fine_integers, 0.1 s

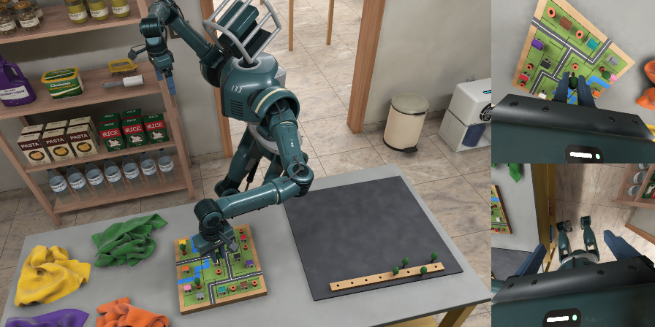R 350 -42 405, 0 0 -100, 0 -100 0, 110. L 473 517 123, 0 0 -100, 100 3 0, 17. Base. Camera 654 1128 1090, -33 -65 -69, -86 51 -8
34980,-4194,40530,-31407,2,-10,11000,47273,51746,12294,21873,22540,55,1661,0,0,0

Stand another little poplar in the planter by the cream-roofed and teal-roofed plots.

34968,-4183,40532,-31405,2,-2,11000,47938,51215,10394,21963,22473,36,0,11,-8,1
